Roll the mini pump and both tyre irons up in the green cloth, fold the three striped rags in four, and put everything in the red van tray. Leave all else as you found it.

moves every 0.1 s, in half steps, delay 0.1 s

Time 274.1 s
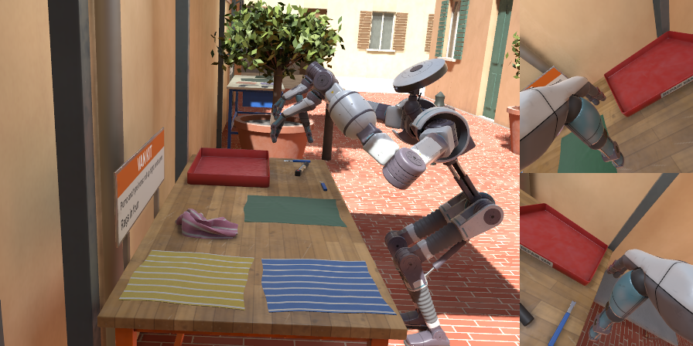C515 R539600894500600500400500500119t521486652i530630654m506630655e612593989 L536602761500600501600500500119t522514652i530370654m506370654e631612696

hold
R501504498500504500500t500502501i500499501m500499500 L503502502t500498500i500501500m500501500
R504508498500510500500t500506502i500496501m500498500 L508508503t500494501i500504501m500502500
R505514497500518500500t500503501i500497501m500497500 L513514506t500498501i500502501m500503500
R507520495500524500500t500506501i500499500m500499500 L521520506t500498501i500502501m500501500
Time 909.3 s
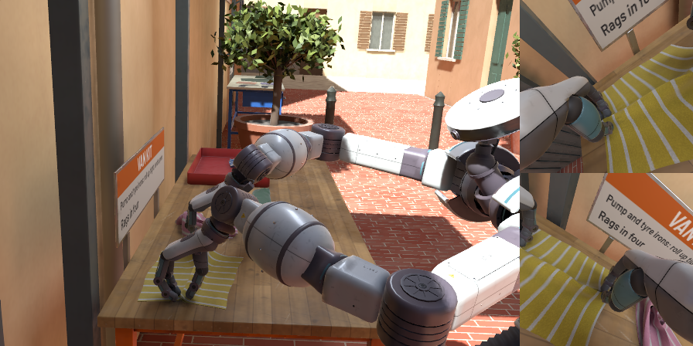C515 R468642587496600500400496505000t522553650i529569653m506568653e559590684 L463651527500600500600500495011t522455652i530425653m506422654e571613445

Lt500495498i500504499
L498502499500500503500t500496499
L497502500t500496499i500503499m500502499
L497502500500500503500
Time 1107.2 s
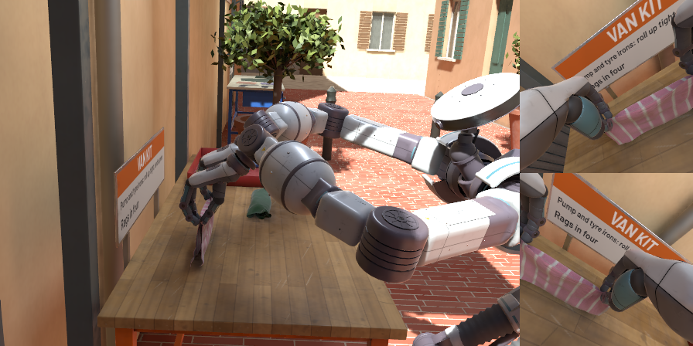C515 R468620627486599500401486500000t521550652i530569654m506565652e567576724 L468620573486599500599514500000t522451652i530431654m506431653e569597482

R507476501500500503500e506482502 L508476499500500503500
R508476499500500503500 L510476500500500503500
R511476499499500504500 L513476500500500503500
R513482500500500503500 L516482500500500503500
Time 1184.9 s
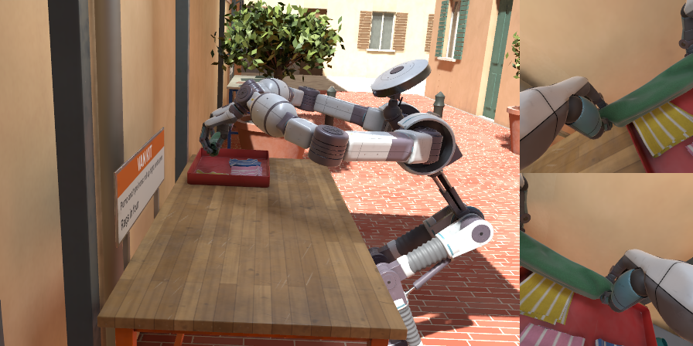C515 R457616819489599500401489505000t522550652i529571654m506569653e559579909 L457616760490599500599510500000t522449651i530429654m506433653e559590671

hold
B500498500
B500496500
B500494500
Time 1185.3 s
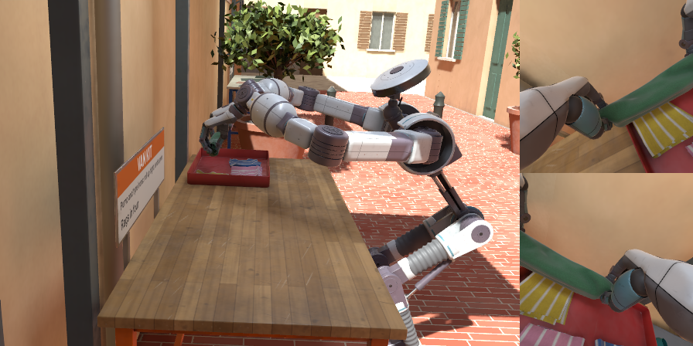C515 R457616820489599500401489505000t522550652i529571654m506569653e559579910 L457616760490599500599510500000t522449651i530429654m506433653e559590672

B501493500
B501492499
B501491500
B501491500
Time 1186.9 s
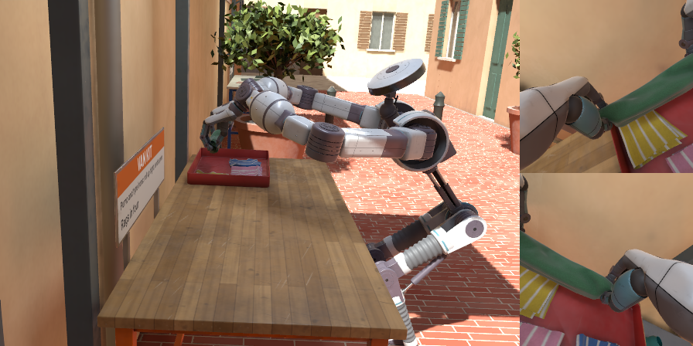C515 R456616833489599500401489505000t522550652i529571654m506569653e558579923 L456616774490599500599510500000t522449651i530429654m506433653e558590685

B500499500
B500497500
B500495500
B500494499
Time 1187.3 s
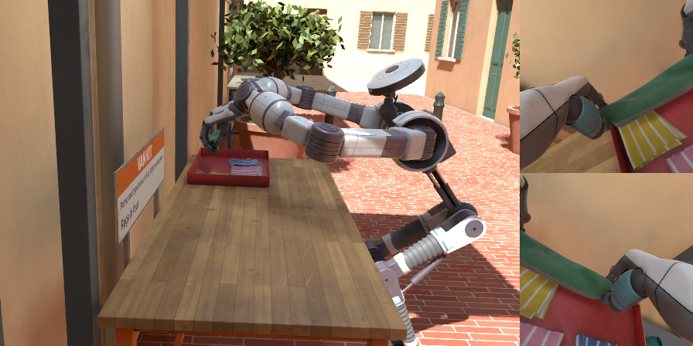C515 R456616834489599500401489505000t522550652i529571654m506569653e558579924 L456616774490599500599510500000t522449651i530429654m506433653e558590686

B500493499
B501491500
B501490501
B501490500
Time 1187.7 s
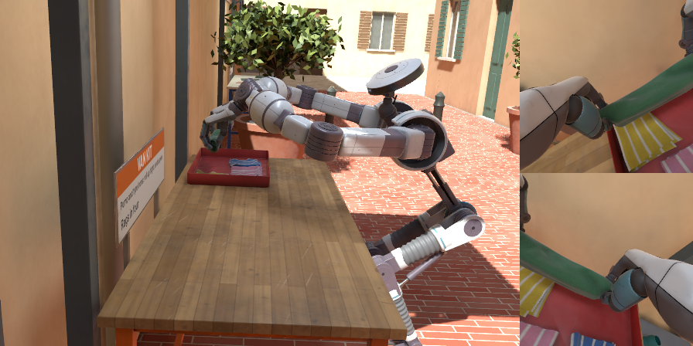C515 R455616838489599500401489505000t522550652i529571654m506569653e558579928 L455616778490599500599510500000t522449651i530429654m506433653e558590690

B501490500
B501490500
B500490500
B500491500
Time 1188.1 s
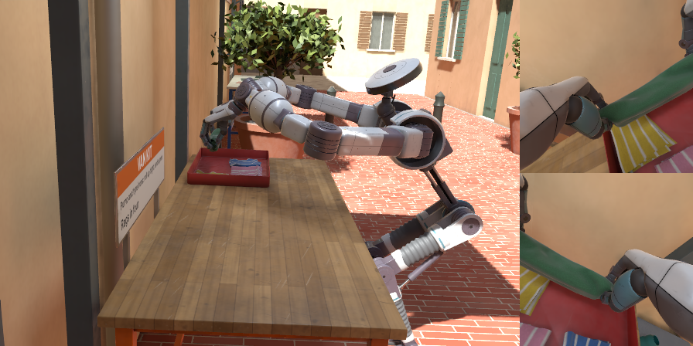C515 R455616842489599500401489505000t522550652i529571654m506569653e557579933 L455616783490599500599510500000t522449651i530429654m506433653e557590694

B501492500
B501492500
B501493500
B500495500
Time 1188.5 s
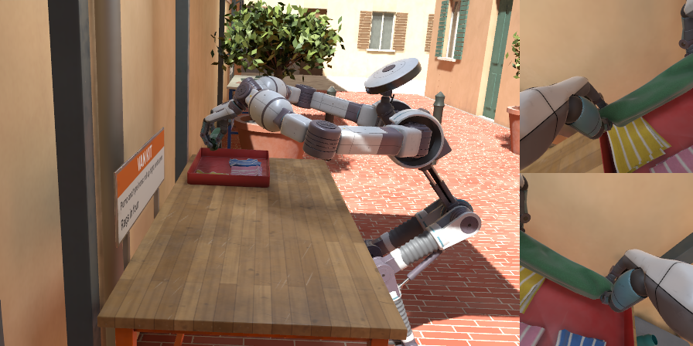C515 R455616846489599500401489505000t522550652i529571654m506569653e557580936 L454616786490599500599510500000t522449651i530429654m506433653e557590698

B500496499
hold
hold
B500499500
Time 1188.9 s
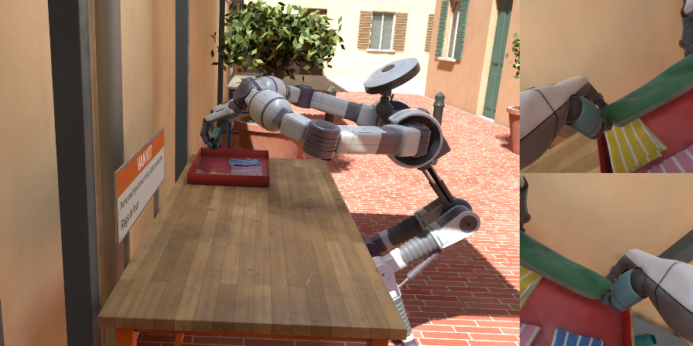C515 R455616848489599500401489506000t522550652i529571654m506569653e557579937 L454616788490599500599510500000t522449651i530429654m506433653e557590699

B500497501
B501494501
B501492500
B501490499
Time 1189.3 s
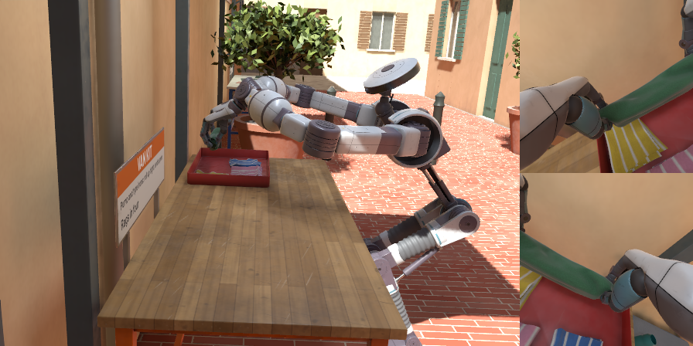C515 R454616849489599500401489505000t522550652i529571654m506569653e557579939 L454616789490599500599510500000t522449651i530429654m506433653e556590701

B501489499
B501488500
B501487500
B501485500
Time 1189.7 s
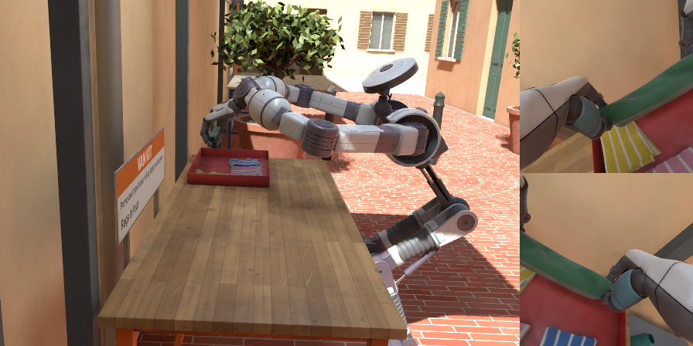C515 R454616854489599500401489506000t522550652i529571654m506569653e556579945 L454616795490599500599510500000t522449651i530429654m506433653e556590706

B501484500
B501484500
B501484500
B501483500
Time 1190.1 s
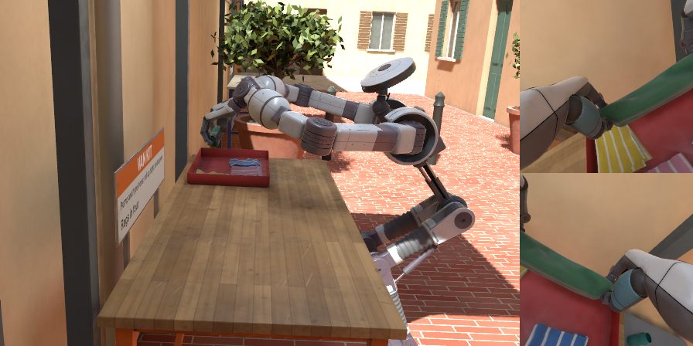C515 R453616861489599500401489506000t522550652i529571654m506569653e556580952 L453616802490599500599510500000t522449651i530429654m506433653e555590714

B501483500
B501484500
B501486500
B501487500
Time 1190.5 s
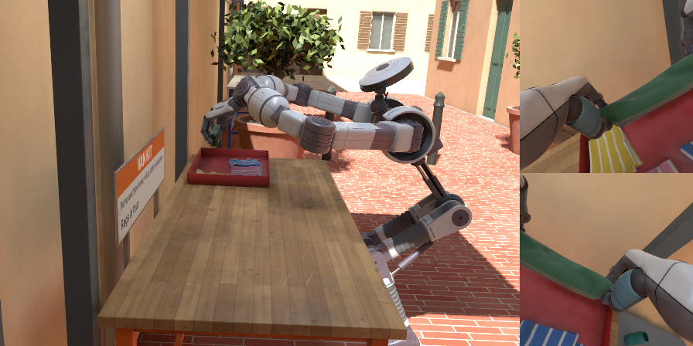C515 R453616869489599500401489506000t522550652i529571654m506569653e555580959 L452616809490599500599510500000t522449651i530429654m506433653e555590720

B501488500
B501489500
B501490500
B501492500
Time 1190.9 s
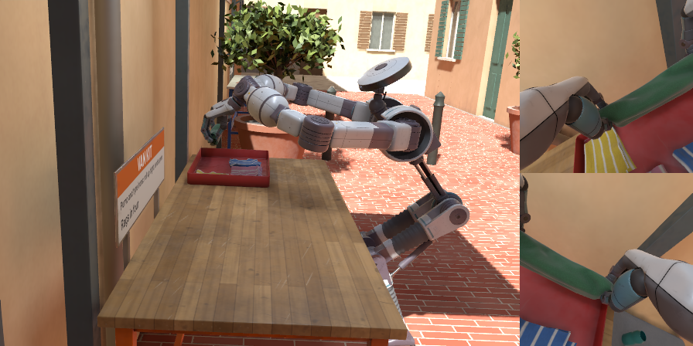C515 R452616874489599500401489506000t522550652i529571654m506569653e555580964 L452616814490599500599510500000t522449651i530429654m506433653e554590725

B500495500
B500497499
hold
hold
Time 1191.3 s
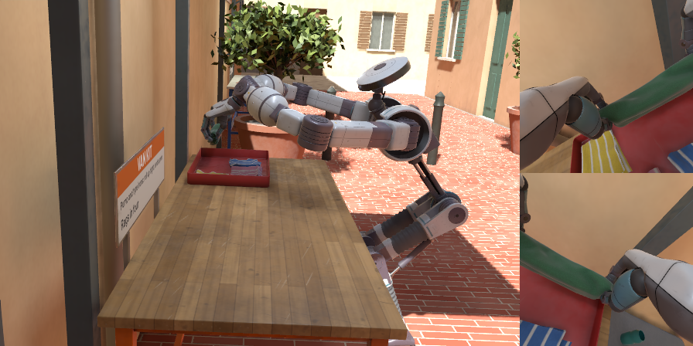C515 R452616876489599500401489506000t522550652i529571654m506569653e555579966 L452616817490599500599510500000t522449651i530429654m506433653e554590727

hold
R496504499 L496506499
R488510499 L488512499
R481520498 L481520498
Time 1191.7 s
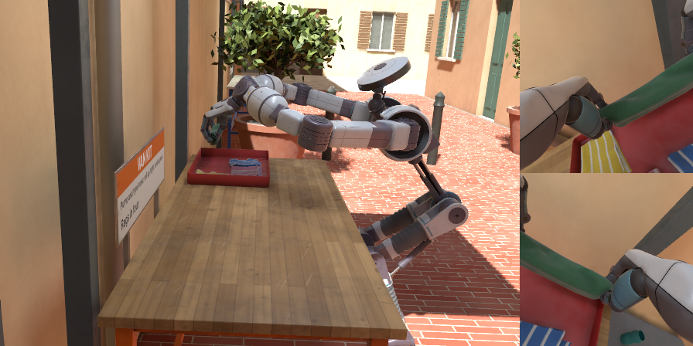C515 R451617876489599500401489506000t522550652i529571654m506569653e554580965 L451617816490599500599510500000t522449651i530429654m506433653e554590728

R477526497 L478524498
R477526497 L480526497
R478524495501498498500 L481526498500500497500
R481522498 L484524498
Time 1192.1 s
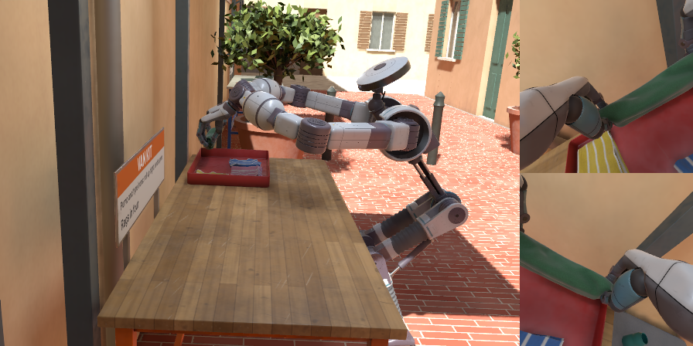C515 R446622875490600501401490505000t522550652i529571654m506569653e552583962 L446623816491600500600509500000t522449651i530429654m506433653e552593730

R486522499 L486522499500498500500
R488522499498500499500 L488522499
R491522498e495504493 L491522498
R494520498 L494520498500500500500
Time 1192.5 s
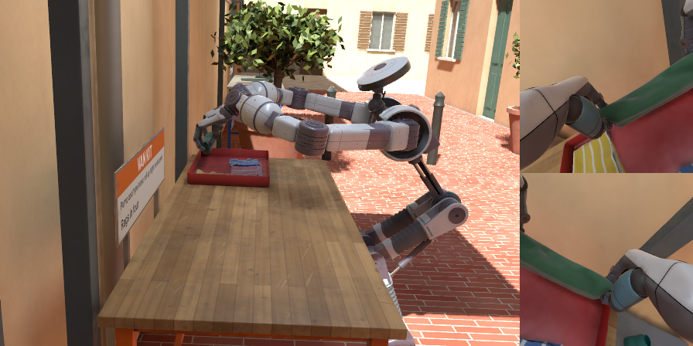C515 R443628875491600500400491505000t522550652i529571654m506569653e551585960 L443628816491600500600509501000t522449651i530429654m506433653e551596731

R497520500 L498518499e500502500
R497520500 L500518500
R499518502501500498500 L499518502501500498500
R500520500 L499520502500500497500
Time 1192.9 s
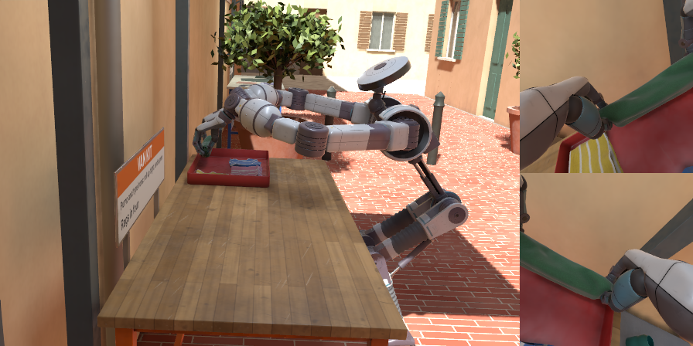C515 R443632875492600501400492505000t522550652i529571654m506569653e550587960 L443632816492600500600508501000t522449651i530429654m506433653e551597731

R498520499 L498518499
R498518499498500499500 L500518500
R500514500 L500518500501500498500
R502514501500500497500 L503516500
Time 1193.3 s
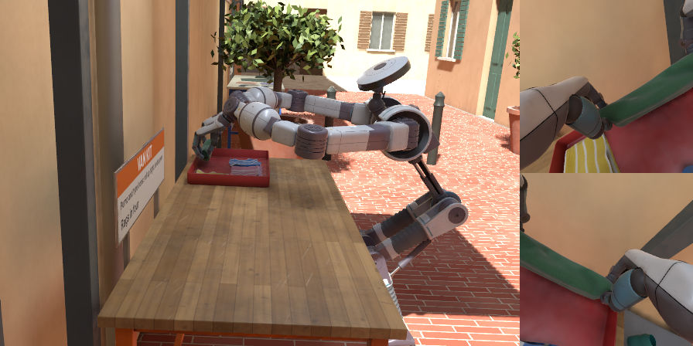C515 R442636875493600500400493505000t522550652i529571654m506569653e550589960 L443637815493600500600507501000t522449651i530429654m506433653e551599731

R504516501 L504514501500500497500
R507516501500500497500 L507514501
R510516500 L508516499500500497500
R510514500500500497500 L510516500
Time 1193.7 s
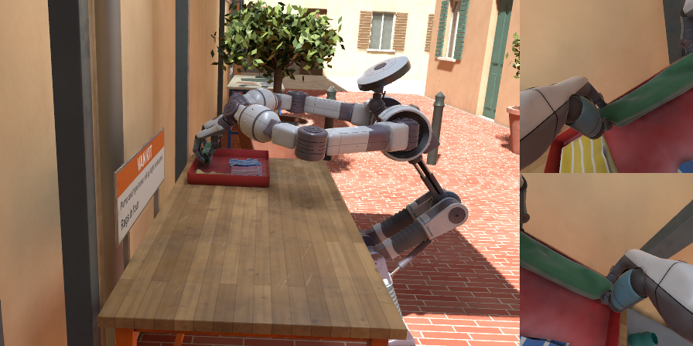C515 R444640875495600500400495505000t522550652i529571654m506569653e550591960 L444640815495600500600505501000t522449651i530429654m506433653e551601731

R508514499 L510514500500500497500e504500495
R508514499 L508512499e504500495
R510512500500500497500 L508510499501500498500e502502494
R510512500e502500504 L508512499
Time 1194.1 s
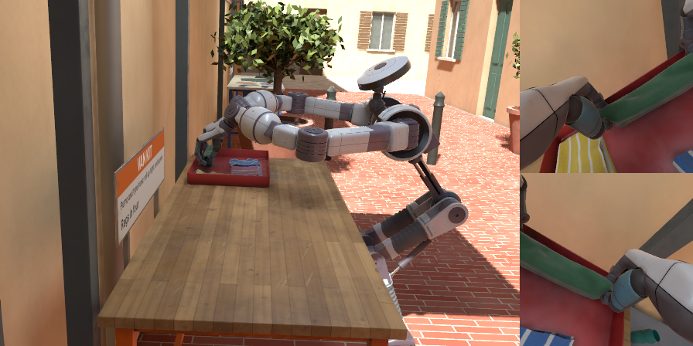C515 R446643875496600500400496505000t522550652i529571654m506569653e551592961 L446643816496600500600504501000t522449651i530429654m506433653e552601730

R506512499 L506512499500500497500
R506508499 L507510501
R507512501 L509512502
R506512502500500497500 L507510501
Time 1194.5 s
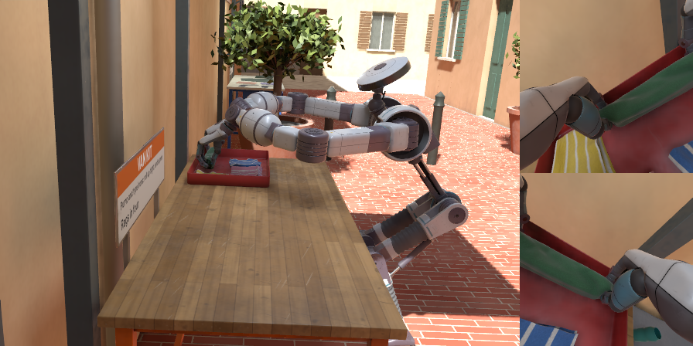C515 R447645875497600500400497505000t522550652i529571654m506569653e551592962 L448646815497600500600503501000t522449651i530429654m506433653e552602729

R507512501 L504510501
R507512501 L504512501501500498500
R506510499 L506510499
R504508501 L506506499
